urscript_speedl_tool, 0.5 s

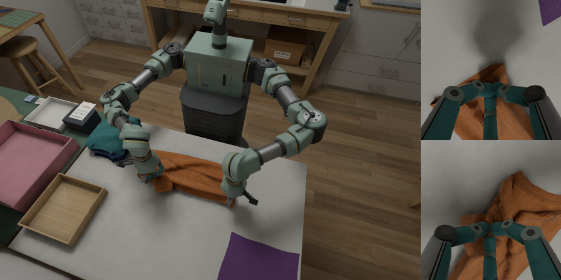R -233 790 400, 0 100 0, 31 0 95, 2, tips 0 -10 143, 7 3 141, -9 3 141. L 80 809 318, 0 100 0, -29 0 -96, 0, tips 0 9 143, 4 0 140, -7 -5 142. Base. Camera 863, 0 81 59, 100 0 0

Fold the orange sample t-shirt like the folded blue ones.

speedl(in_tool([0.001, 0.017, 0.014, 0.01, 0.00, -0.02]), a=5) # right
rq_move(223) # right
set_thumb([0.000, 0.000, 0.000]) # right
set_index([0.000, 0.000, 0.000]) # right
set_middle([0.000, 0.000, 0.000]) # right
speedl(in_tool([0.001, -0.012, 0.010, 0.00, 0.00, 0.00]), a=5) # left
rq_move(215) # left
set_thumb([0.000, 0.000, 0.000]) # left
set_index([0.000, 0.000, 0.000]) # left
set_middle([0.000, 0.000, 0.000]) # left
set_base([0.000, 0.000, 0.000])
